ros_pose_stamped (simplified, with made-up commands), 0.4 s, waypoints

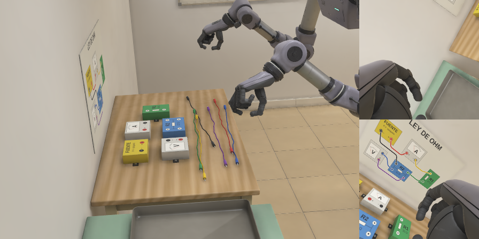R 469 -341 354, 21 -8 -98, 96 -16 22, 10, tips 15 29 109, 22 64 109, 5 44 75, -11 40 67, -27 38 60. L 464 360 353, 21 38 -90, -96 24 -12, 10, tips 16 -29 108, 22 -64 110, 5 -44 74, -11 -40 66, -27 -38 60. Base. Camera 733 1545 918, -6 -90 -42, -99 9 -6
right_pose: {position: {x: 0.4693, y: -0.3407, z: 0.3542}, orientation: {x: 0.759, y: 0.642, z: 0.053, w: 0.098}}
right_gripper: {position: 0.0103}
right_thumb: {thumb_x: 0.0150, thumb_y: 0.0287, thumb_z: 0.1086}
right_index: {index_x: 0.0225, index_y: 0.0642, index_z: 0.1093}
right_middle: {middle_x: 0.0050, middle_y: 0.0436, middle_z: 0.0748}
right_ring: {ring_x: -0.0113, ring_y: 0.0401, ring_z: 0.0666}
right_little: {little_x: -0.0270, little_y: 0.0377, little_z: 0.0599}
left_pose: {position: {x: 0.4636, y: 0.3600, z: 0.3529}, orientation: {x: -0.609, y: 0.761, z: 0.086, w: 0.206}}
left_gripper: {position: 0.0103}
left_thumb: {thumb_x: 0.0156, thumb_y: -0.0287, thumb_z: 0.1085}
left_index: {index_x: 0.0224, index_y: -0.0641, index_z: 0.1097}
left_middle: {middle_x: 0.0050, middle_y: -0.0439, middle_z: 0.0742}
left_ring: {ring_x: -0.0113, ring_y: -0.0399, ring_z: 0.0661}
left_little: {little_x: -0.0270, little_y: -0.0377, little_z: 0.0599}
base: {forward: 0.0000, left: 0.0000, turn_left: 0.000}

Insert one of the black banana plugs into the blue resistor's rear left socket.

right_pose: {position: {x: 0.4668, y: -0.3407, z: 0.3529}, orientation: {x: 0.759, y: 0.642, z: 0.052, w: 0.097}}
right_thumb: {thumb_x: 0.0149, thumb_y: 0.0288, thumb_z: 0.1086}
right_index: {index_x: 0.0225, index_y: 0.0642, index_z: 0.1087}
right_middle: {middle_x: 0.0050, middle_y: 0.0437, middle_z: 0.0740}
right_ring: {ring_x: -0.0113, ring_y: 0.0407, ring_z: 0.0661}
right_little: {little_x: -0.0271, little_y: 0.0377, little_z: 0.0600}
left_pose: {position: {x: 0.4613, y: 0.3599, z: 0.3519}, orientation: {x: -0.609, y: 0.761, z: 0.087, w: 0.205}}
left_gripper: {position: 0.0105}
left_thumb: {thumb_x: 0.0155, thumb_y: -0.0282, thumb_z: 0.1079}
left_index: {index_x: 0.0225, index_y: -0.0635, index_z: 0.1097}
left_middle: {middle_x: 0.0050, middle_y: -0.0437, middle_z: 0.0746}
left_ring: {ring_x: -0.0113, ring_y: -0.0399, ring_z: 0.0660}
left_little: {little_x: -0.0271, little_y: -0.0377, little_z: 0.0600}
base: {forward: 0.0325, left: -0.0014, turn_left: 0.016}
